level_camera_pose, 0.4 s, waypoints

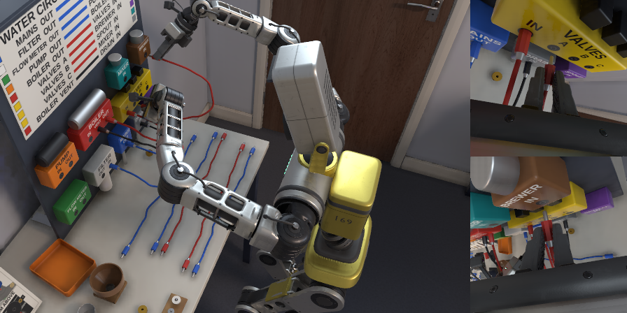R -223 922 1245, -65 73 -21, 30 50 81, 13. L -263 1041 1135, -47 66 58, 30 -50 81, 13. Base. Camera 1265, 1 75 66, 100 -2 0
R444731561435573479530550581013 L434760534453566558530450581013 B500500500

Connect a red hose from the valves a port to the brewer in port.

R443730562436574478530550581000 L432760534454567559531450581000
